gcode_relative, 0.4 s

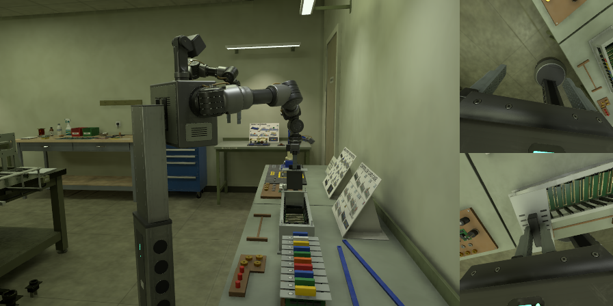R 615 -94 263, -1 0 -100, -66 -75 0, 16. L 521 362 477, 0 0 -100, 0 -100 0, 110. Base. Camera -549 -1491 605, 48 86 -15, 87 -49 -2

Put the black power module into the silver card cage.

T1 G91 G1 X3.5 Y7.2 Z-18.5 A-0.1 B0.1 C1.6 S0.0
